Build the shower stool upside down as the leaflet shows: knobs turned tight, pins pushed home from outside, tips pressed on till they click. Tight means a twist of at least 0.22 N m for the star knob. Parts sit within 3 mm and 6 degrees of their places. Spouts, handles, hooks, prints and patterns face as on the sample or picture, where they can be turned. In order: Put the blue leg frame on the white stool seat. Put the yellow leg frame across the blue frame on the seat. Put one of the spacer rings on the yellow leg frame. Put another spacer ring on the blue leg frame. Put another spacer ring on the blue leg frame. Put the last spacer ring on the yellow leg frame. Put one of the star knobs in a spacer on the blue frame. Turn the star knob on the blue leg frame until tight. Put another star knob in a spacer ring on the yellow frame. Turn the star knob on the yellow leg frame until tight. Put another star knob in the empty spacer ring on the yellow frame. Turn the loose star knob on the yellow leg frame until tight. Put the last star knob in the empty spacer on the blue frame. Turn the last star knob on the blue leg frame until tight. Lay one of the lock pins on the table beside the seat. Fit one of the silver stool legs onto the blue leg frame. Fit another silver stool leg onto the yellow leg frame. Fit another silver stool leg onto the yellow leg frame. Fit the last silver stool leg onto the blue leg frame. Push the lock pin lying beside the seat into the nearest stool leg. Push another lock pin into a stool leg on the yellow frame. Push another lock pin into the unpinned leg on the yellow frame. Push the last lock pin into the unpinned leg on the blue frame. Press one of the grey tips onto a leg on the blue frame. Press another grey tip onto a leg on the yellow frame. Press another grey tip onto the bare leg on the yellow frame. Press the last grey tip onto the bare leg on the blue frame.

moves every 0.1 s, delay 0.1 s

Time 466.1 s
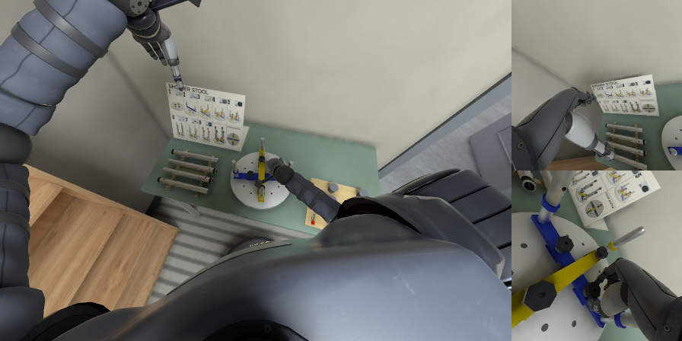C562 R518688346516598506464500593017t513524624i515567626m507545570r490542562l479541556e576627264 L443571361500600500535500406096t515512623i521394624m504394625r487393622l472396602e396552287 E480562

Rt497497500i505503499
Rt489501500i511499500
Rt484506500i515494500
Rt485509500i513492500
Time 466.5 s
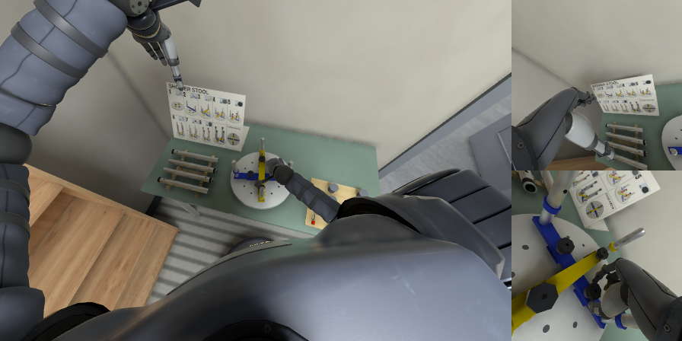C562 R518688346516598507464500593018t503523624i526568626m507545570r490542562l479541556e576627264 L443571361500600500535500406096t515512623i521394624m504394625r487393622l472396602e396552287 E480562

Rt495510500i506490499
Rt506514499i496487497
Rt514517498i491483495
Rt516511499i490484495
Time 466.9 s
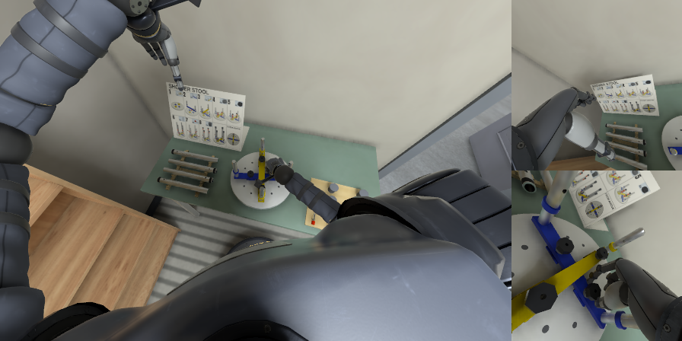C562 R518688346516598507464500593005t498533624i532561625m507545570r490542562l479541556e576627264 L443571361500600500535500406096t515512623i521394624m504394625r487393622l472396602e396552287 E480562

Ri491485495
Rt515511499i491485494
Rt515512497i492484493
Rt514514496i492484493
